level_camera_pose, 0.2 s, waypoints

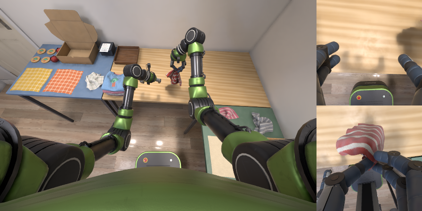R 123 596 570, 7 100 4, 99 -6 -8, 0, tips 0 -1 145, 12 15 143, -12 11 148. L -50 666 526, 5 89 45, 99 -1 -10, 94, tips 0 56 146, 12 -55 147, -12 -55 147. Base. Head 0 63. Camera 829, 0 89 45, 100 0 0
R531649392507600504599494492000t500500500i500500500m500500500 L488667382505589545599499490094t500500500i500500500m500500500 B500500500 E500500

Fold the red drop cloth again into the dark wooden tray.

Rt500528480i500490496m500469485 L493667377508581558599500487095 B501500500 E502500
